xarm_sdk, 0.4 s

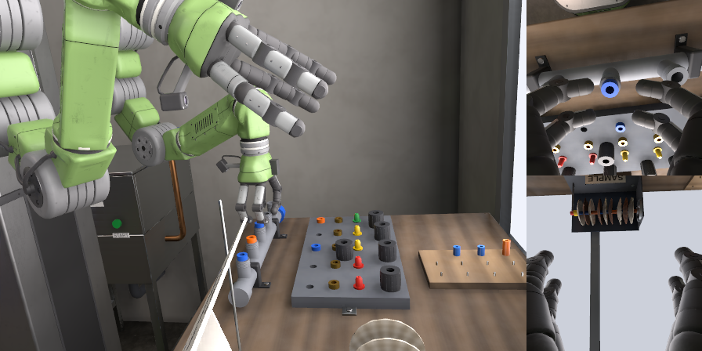R 567 -362 368, 82 0 -57, 0 100 0, 126, tips 18 -74 147, 18 74 147, -18 74 147, -18 -74 147. L 398 67 71, 0 0 -100, 16 99 0, 40, tips 18 28 131, 18 -28 131, -18 -27 131, -18 28 131. Base. Camera 613 -794 409, -22 94 -26, 97 20 -10
right.set_servo_cartesian([566.9, -362.1, 367.8, -179.8, 55.1, -179.9])
right.set_gripper_position(850)
right.move_thumb(18.4, -73.8, 146.7)
right.move_index(18.4, 73.7, 146.7)
right.move_middle(-18.4, 73.7, 146.7)
right.move_ring(-18.4, -73.7, 146.7)
left.set_servo_cartesian([397.5, 66.7, 70.9, -180.0, -0.2, 170.9])
left.set_gripper_position(268)
left.move_thumb(18.4, 28.1, 131.2)
left.move_index(18.4, -27.6, 130.9)
left.move_middle(-18.4, -27.4, 130.6)
left.move_ring(-18.4, 27.7, 130.7)
base.move(0.0, 0.0, 0.0)

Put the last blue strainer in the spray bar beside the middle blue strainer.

right.set_servo_cartesian([568.1, -362.3, 367.2, -179.8, 55.0, -179.9])
right.move_index(18.4, 73.6, 146.7)
right.move_middle(-18.4, 73.6, 146.7)
left.set_servo_cartesian([476.4, 67.0, 55.1, -180.0, -0.1, 170.8])
left.set_gripper_position(265)
left.move_thumb(18.4, 28.0, 131.2)
left.move_index(18.4, -27.7, 130.9)
left.move_middle(-18.4, -27.0, 130.7)
left.move_ring(-18.4, 27.2, 130.8)
